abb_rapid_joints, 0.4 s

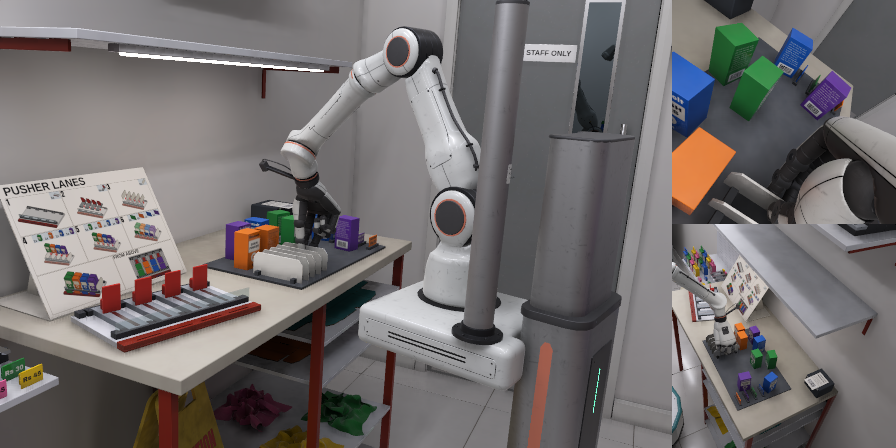R joints 6 22 108 -48 54 83, 603 -126 63, -3 20 -98, 18 -96 -20, 0, tips 21 57 176, 34 76 179, 9 76 177, -14 57 89, -30 56 80. Torso joints 541. Base. Camera -509 1142 513, 61 -76 -22, -78 -63 5
MoveAbsJ [6.0,22.2,108.5,-48.5,54.1,82.5], vmax, fine, tool0;
g_MoveTo 0.0;
Set_thumb [21.3,56.6,176.4];
Set_index [34.1,75.8,178.5];
Set_middle [8.8,76.3,177.5];
Set_ring [-13.6,57.0,89.4];
Set_little [-29.7,56.4,79.9];
Set_torso [540.7];
Set_base [0.0,0.0,0.0];

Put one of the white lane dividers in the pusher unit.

MoveAbsJ [6.0,18.3,106.7,-47.4,59.8,76.6], vmax, fine, tool0;
Set_thumb [23.1,75.5,169.7];
Set_index [31.6,65.7,174.8];
Set_middle [8.3,69.7,174.3];
Set_ring [-14.1,58.0,83.9];
Set_little [-29.7,57.8,75.6];
